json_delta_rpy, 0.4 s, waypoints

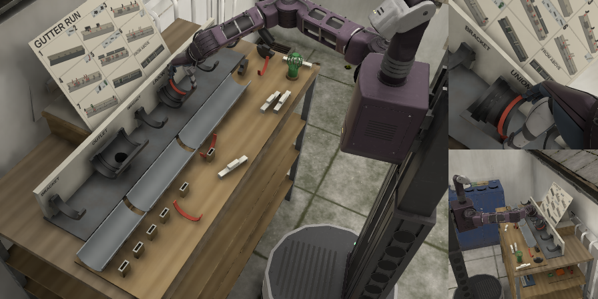R 644 -164 111, -1 -5 -100, 97 -25 0, 78, tips 12 -7 104, 18 83 105, 3 83 106, -10 83 102, -23 83 88. Base. Camera 187 924 1116, 18 -63 -75, -96 -29 2

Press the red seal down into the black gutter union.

{"arm": {"position": {"x": 1.0, "y": -0.4, "z": -3.7}, "rotation": {"roll": -0.1, "pitch": 0.1, "yaw": 0.0}, "grip": 0.93, "thumb": {"thumb_x": 1.2, "thumb_y": 3.2, "thumb_z": 1.3}, "index": {"index_x": 0.0, "index_y": 3.0, "index_z": -0.5}, "middle": {"middle_x": 0.0, "middle_y": 3.1, "middle_z": 0.0}, "ring": {"ring_x": 0.0, "ring_y": 3.5, "ring_z": 0.0}, "little": {"little_x": 0.0, "little_y": 2.5, "little_z": -1.5}}, "base": {"forward": 0.2, "left": 0.0, "turn_left": 0.0}}
